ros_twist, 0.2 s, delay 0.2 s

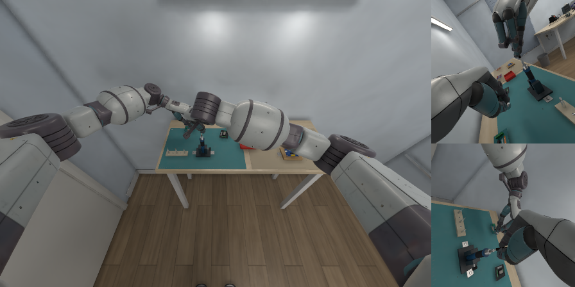R 702 73 974, 28 -22 -94, 76 65 7, 0, tips 21 42 153, 25 66 155, 9 54 89. L 826 145 890, -4 -34 -94, 8 94 -34, 0, tips 20 -52 152, 34 -66 155, 8 -63 153. Base. Head 0 49. Camera 193 1 1444, 66 0 -75, 0 -100 0

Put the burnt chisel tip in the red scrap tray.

right_twist: {linear: {x: 0.039, y: -0.138, z: 0.051}, angular: {x: 0.20, y: 0.00, z: -0.07}}
right_gripper: {position: 0.000}
right_thumb: {thumb_x: 0.000, thumb_y: 0.000, thumb_z: 0.000}
right_index: {index_x: 0.000, index_y: 0.000, index_z: 0.000}
right_middle: {middle_x: 0.000, middle_y: 0.000, middle_z: 0.000}
left_twist: {linear: {x: 0.000, y: 0.000, z: 0.000}, angular: {x: 0.00, y: 0.00, z: 0.00}}
left_gripper: {position: 0.000}
left_thumb: {thumb_x: 0.000, thumb_y: 0.000, thumb_z: 0.000}
left_index: {index_x: 0.000, index_y: 0.000, index_z: 0.000}
left_middle: {middle_x: 0.000, middle_y: 0.000, middle_z: 0.000}
cmd_vel: {linear: {x: 0.000, y: 0.000}, angular: {z: 0.00}}
head: {pan: 0.00, tilt: 0.00}
